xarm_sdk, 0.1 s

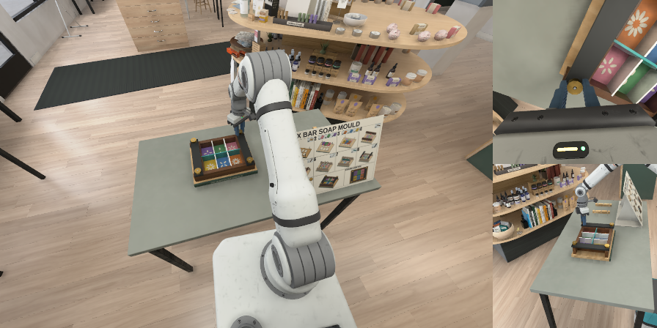R 684 46 910, 0 0 -100, -60 80 0, 27. Base. Camera -3 137 1563, 59 -11 -80, -18 -98 0
arm.set_servo_cartesian([684.1, 46.1, 910.4, -180.0, 0.1, -143.2])
arm.set_gripper_position(207)
base.move(0.0, 0.0, 0.0)

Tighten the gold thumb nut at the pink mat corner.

arm.set_servo_cartesian([683.6, 46.2, 910.2, -180.0, 0.1, -154.7])
arm.set_gripper_position(124)
base.move(-0.1, 0.0, 0.0)
